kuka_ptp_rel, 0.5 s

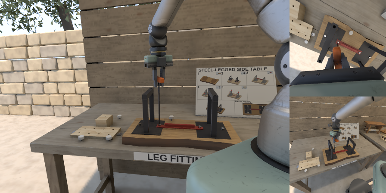R joints 7 30 4 97 -2 53 7, 571 -36 234, 1 1 -100, -17 -99 -1, 19. Torso joints 583. Camera -85 379 355, 86 -45 -22, -47 -88 -4

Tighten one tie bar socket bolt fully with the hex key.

PTP_REL {A1 2.46, A2 -0.01, A3 3.17, A4 0.14, A5 -2.23, A6 0.08, A7 -12.79}
GRIP(0.0)
